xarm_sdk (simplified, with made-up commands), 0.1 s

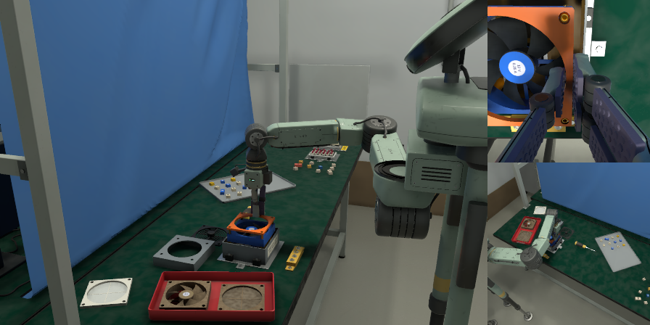R 652 -245 115, 0 0 -100, -2 -100 0, 7. Base. Camera 240 1002 712, 32 -89 -31, -94 -34 -2
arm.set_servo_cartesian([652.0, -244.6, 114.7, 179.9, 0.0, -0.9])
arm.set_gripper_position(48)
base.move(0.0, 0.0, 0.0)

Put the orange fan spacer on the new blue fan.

arm.set_servo_cartesian([651.9, -244.5, 112.7, 180.0, 0.0, -0.9])
arm.set_gripper_position(33)
base.move(-0.1, 0.0, 0.0)
